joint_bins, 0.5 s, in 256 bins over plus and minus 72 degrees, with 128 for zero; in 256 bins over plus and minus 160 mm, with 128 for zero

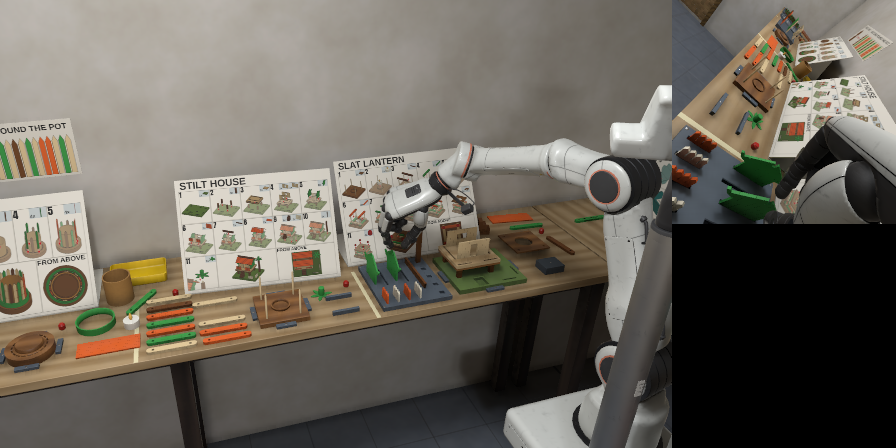R joints -13 13 96 29 55 -109, 643 257 113, 28 2 -96, 19 98 7, 6, tips 22 46 176, 22 86 178, 9 62 105, -14 58 93, -30 55 85. Torso joints 312. Base. Camera -592 793 871, 85 -25 -46, -29 -96 -1

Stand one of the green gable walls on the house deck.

129 136 122 129 138 111 12 128 128 128 128 128 128 128 128 128 128 128 128 128 128 128 128 128 128 128
